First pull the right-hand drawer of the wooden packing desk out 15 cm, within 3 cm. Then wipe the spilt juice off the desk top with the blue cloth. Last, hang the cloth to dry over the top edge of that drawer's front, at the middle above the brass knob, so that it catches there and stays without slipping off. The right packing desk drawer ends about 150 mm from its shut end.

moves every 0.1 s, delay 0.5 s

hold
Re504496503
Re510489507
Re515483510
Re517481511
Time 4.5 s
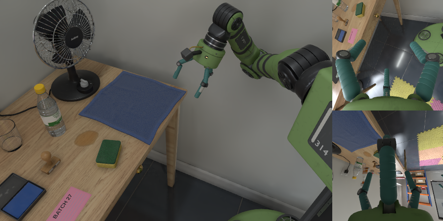C544 R518637417460590481588531463102e578639452 L525648294474564573595503531102e595650236

Re517480510
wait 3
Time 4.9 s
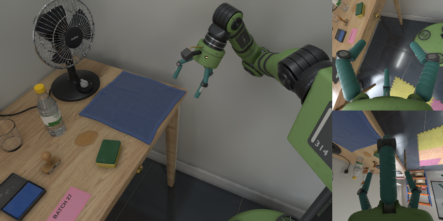C544 R518637417461590481588531463102e580638453 L525648294474564573595503531102e595650236

hold
hold
R500500500
R499500499499500500500
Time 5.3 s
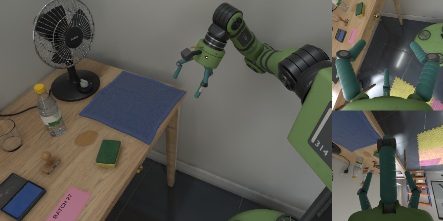C544 R518637417461590481588531463102e582635454 L525648294474564573595503531102e595650236

R498502496497500500500
R496504492493501500500
R494507486489501500500e506507496
R492508480485502501500e509509495
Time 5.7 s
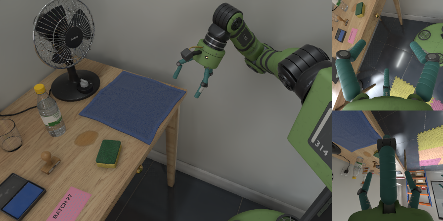C544 R518637417461590481588531463102e582636454 L524648294474564573595503531102e595650236

R491510475481503501500e511511492
R489510470477505500500e511515491
R487509467473506500500e512516488
R485508464470507499500e514518486
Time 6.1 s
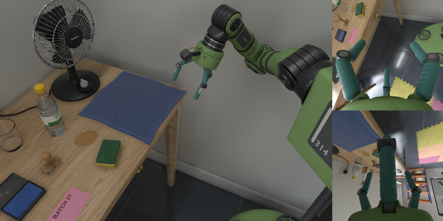C544 R517638415461589477587528461102e582636454 L525648294474564573595503531102e595650236

R484505463467509499500e516519484
R483503463463511498500e518520482
R481501466460514497500e520521479
R478500470458517495500e521522477
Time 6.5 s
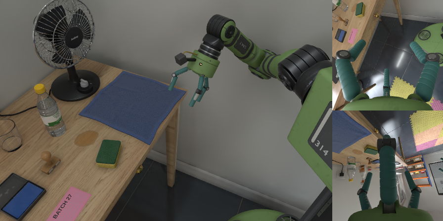C544 R514641405459581457585518451102e585640452 L525648294474564573595503531102e595650236

R476499475457519494500e521522474
R476500481455521493500e522521472
R475503488455523491500e524520470
R476508495454525489500e524518468
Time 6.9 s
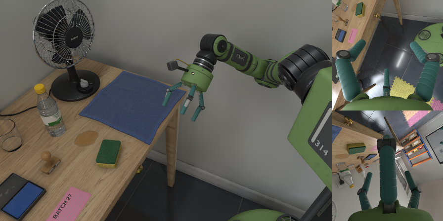C544 R508643392454558433579492439102e590647447 L525648294474564573595503531102e595650236

R477514502455527488500e523516466
R480521507456528486500e523514465
R484529511458528485500e522513465
R489537512459528484500e521511465
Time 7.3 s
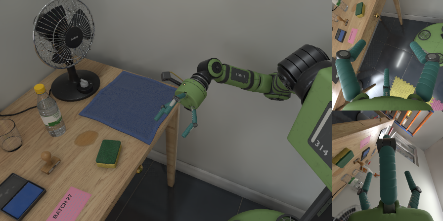C544 R499643383439522423561451438102e598654438 L525648294474564573595503531102e595650236

R495543512462528484500
R501548510465528483500
R507551507468527483500
R512552503471525483500e514502472
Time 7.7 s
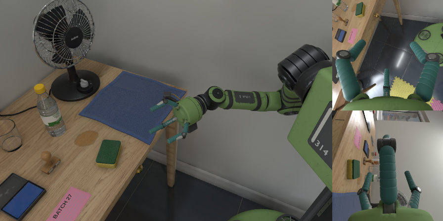C544 R491649384418495444532414461102e606660426 L525648294474564573595503531102e595650236

R517551499474523483500e513501473
R520548495477521484500e511499477
R522545493480519485500e510499478
R522540491483517487500e508499480
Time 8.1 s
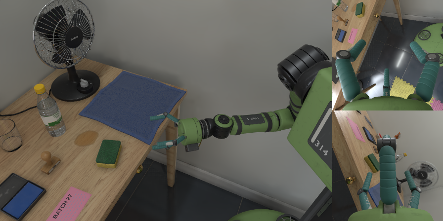C544 R489664388402495479505400500102e613664413 L525648294474564573595503531102e595650236

R522533490486514488500e507499483
R519527490489511490500e506499485
R516520491491509492500e504499488
R511514493494506494500e502499491
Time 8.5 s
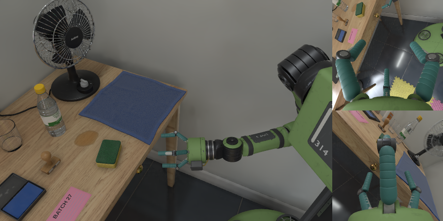C544 R495682387401513507490406534102e618665402 L525648294474564573595503531102e595650236

R507508496496504496500e501499495
hold
hold
hold
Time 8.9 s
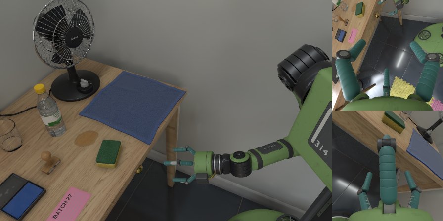C544 R503694384407529520485416551102e621664395 L525648294474564573595503531102e595650236

R498501500501500501464
R490506502501503503500
R481513503502506505500
R472519504502508507500
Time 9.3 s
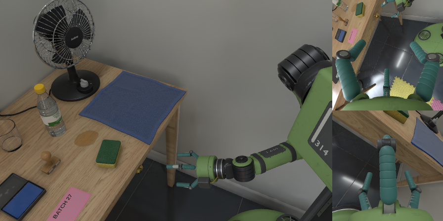C544 R506697382409535523484419556102e622664393 L525648294474564573595503531102e595650236

R467522505503510509500
R464523506504510509500
R463522507504510509500
R465517510503507506500
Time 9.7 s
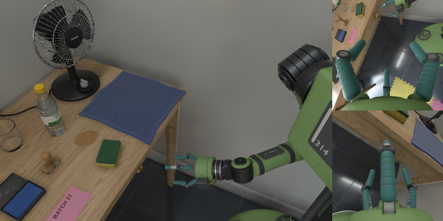C544 R504699382409532525486418556073e621664392 L525648294474564573595503531102e595650236

R469513510502505504500
R474508511
R478506510
R481504510
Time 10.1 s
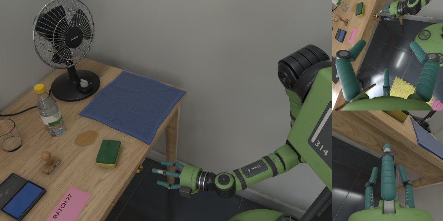C544 R492706384410521537502415553066e608671386 L525648294474564573595503531102e595650236

R485503507
R491502504
hold
hold
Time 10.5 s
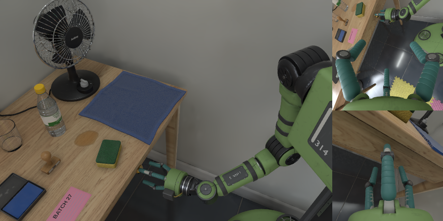C544 R480711388411515543510414550066e592674385 L525648294474564573595503531102e595650236

hold
R500500500500500500460
R500500500500500500460
R500500500500500500460
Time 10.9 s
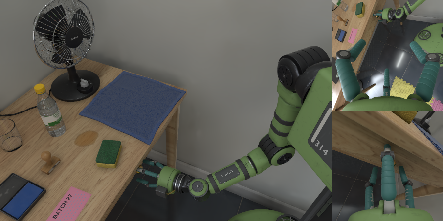C544 R475712390411515543509414550066e587675386 L524648294474564573595503531102e595650236

R500500500500500500460
R500501500500500500465
hold
R501502499
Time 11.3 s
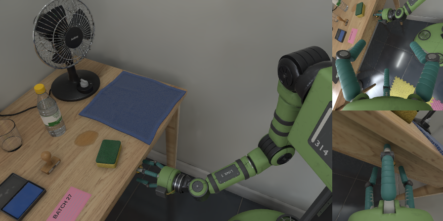C544 R475712390411516543509414550062e587675386 L525648294474564573595503531102e595650236

R502502499
R505502497
R510502495
R517502491
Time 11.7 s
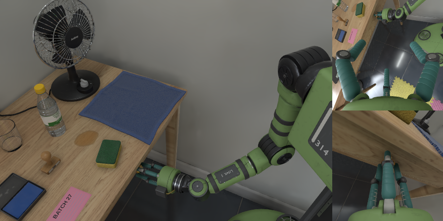C544 R475712391411515544510414550034e587675386 L525648294474564573595503531102e595650236

R525502487
R535502483
R541502479
R541502479
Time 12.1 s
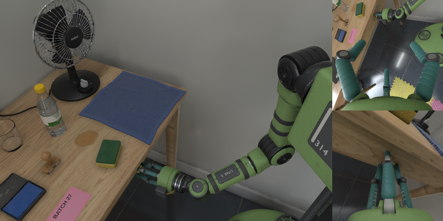C544 R476712390411515544510414550034e587675386 L524648294474564573595503531102e595650236

R539502480
R538502481
R538502481
R536502482
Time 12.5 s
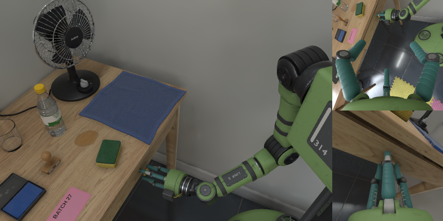C544 R483712387411514544511414550034e592674386 L524648294475564573595503531102e595650236

R533502483e519494502
R528502486e514495505
R522502489e511496505
R515502492
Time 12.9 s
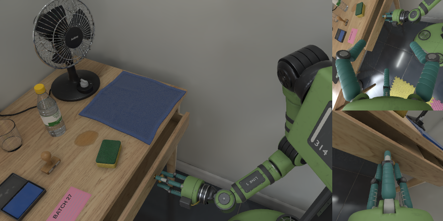C544 R497712380411514544511414550034e602672384 L524648294475564573595503531102e595650236

hold
hold
hold
R500500500500500500500
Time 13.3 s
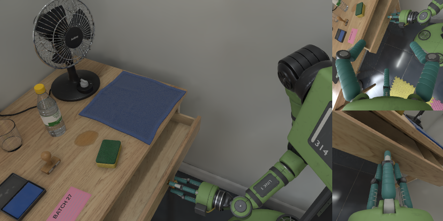C544 R508712375411514544511414550034e609670384 L525648294474564573595503531102e595650236

hold
hold
hold
R500500500500500500540
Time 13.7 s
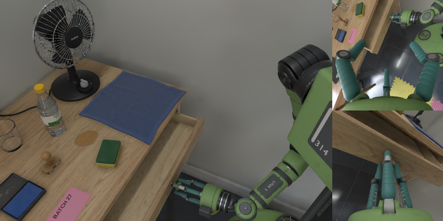C544 R510712374411514544511414550034e610670384 L525648294474564573595503531102e595650236

R500500500500500500540
R500500500500500500540
R500500500500500500540
R500500500500500500528
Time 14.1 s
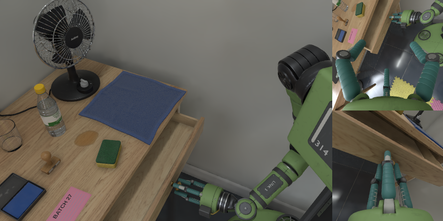C544 R510712374411514544511414550034e610670385 L525648294474564573595503531102e595650236

hold
hold
R508499496499500499500
R517497492e510496503
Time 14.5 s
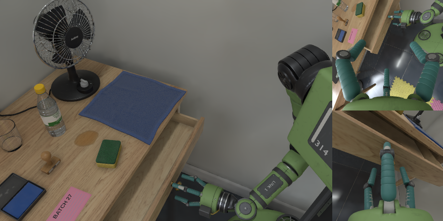C544 R510712374411514544511414550081e610670385 L525648294474564573595503531102e595650236

R524489491493501502500e515494509
R523478494486503506500e518492512
R517470499479504509500
R511466504476505510500
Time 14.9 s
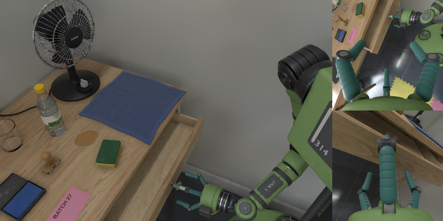C544 R510711374411514544511414550102e610670385 L525648294474564573595503531102e595650236

R505465508475506511500
R502466511474507511500
R497469514474507511500
R494471517474507510500
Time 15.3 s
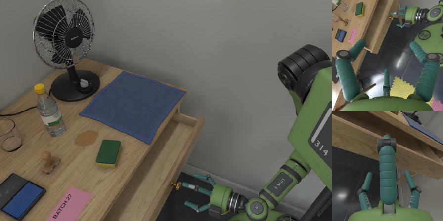C544 R518706371412516544515421559102e615668387 L525648294474564573595503531102e595650236

R488475523474507510500
R483478528474507509500
R477483533474508509500
R473485536474508508500
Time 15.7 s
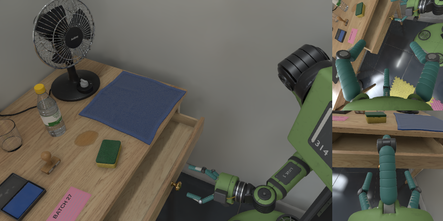C544 R520694374413519545529447579102e622664390 L525648294474564573595503531102e595650236

R471487538474509508500
R470487539474509508500
R471488539474510508500
R471487539474510508500
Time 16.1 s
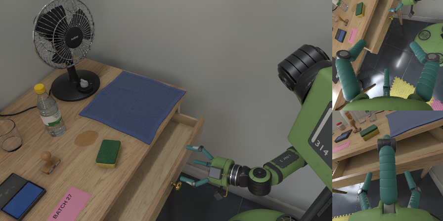C544 R515685382414524545541480589102e623663393 L525648294474564573595503531102e595650236

R471487539474511507500e470512511
R471488539475511507500e466511512
R471490539475511507500e464510512
R471493540475512507500e464509509
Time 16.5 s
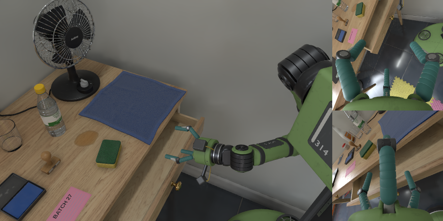C544 R504680396417531546551514585102e618666395 L525648294474564573595503531102e595650236

R472495541475513507500e463508509
R472496542475513507500
R473499543475513507500
R474501545476514507500
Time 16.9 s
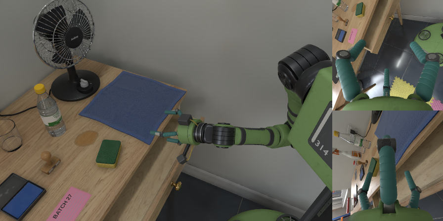C544 R494676411420538546559544567102e608670398 L525648294474564573595503531102e595650236

R474505545476515507500e462500507
R475507546477515506500
R475509547477515506500
R475510547477516506500
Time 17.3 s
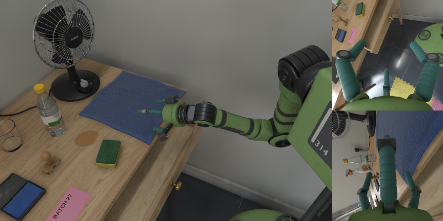C544 R483674426423545545563567539102e594673402 L525648294474564573595503531102e595650236

R477514543479515505500
R480517538482514504500
R487520526488509503500
R493519514494505502500e492497503
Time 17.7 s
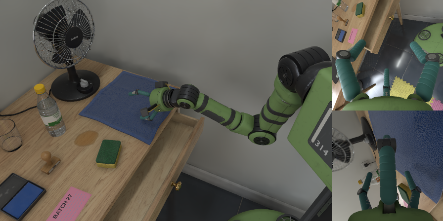C544 R473675443427553544561579505102e580673405 L525648294474564573595503531102e595650236

R498517504
R500513501500501500500
hold
R501507500
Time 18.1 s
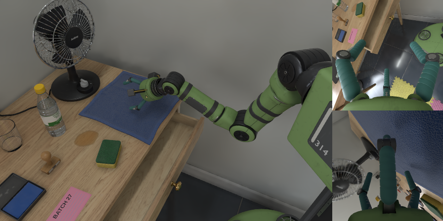C544 R465680458432560542553580473102e565670406 L524648294474564573595503531102e595650236

hold
hold
R501507499500500499460
R500507499500500499460
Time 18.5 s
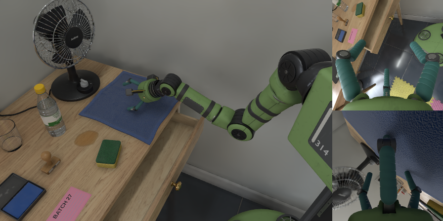C544 R464685461432560542551580469102e563670407 L525648294474564573595503531102e595650236

R500507499500500499460
R500506500500499499460
R500503500500499499460
R500502500500500499460
